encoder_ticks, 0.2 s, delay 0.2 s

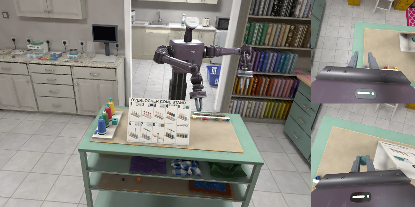R joints 99 19 -105 76 -62 -12 -40, 671 -61 1030, 50 5 -86, 11 -99 0, 17. L joints 108 64 -92 99 -70 -3 -68, 609 294 1156, 55 -15 -82, -25 -97 0, 30. Torso joints 779. Base. Camera 2032 -651 1808, -87 17 -46, 17 98 4
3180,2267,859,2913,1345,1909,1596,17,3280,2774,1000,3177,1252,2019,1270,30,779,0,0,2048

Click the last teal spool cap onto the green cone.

3269,2316,912,2947,1235,1960,1614,10,3280,2773,1000,3177,1252,2018,1271,30,779,0,0,2048
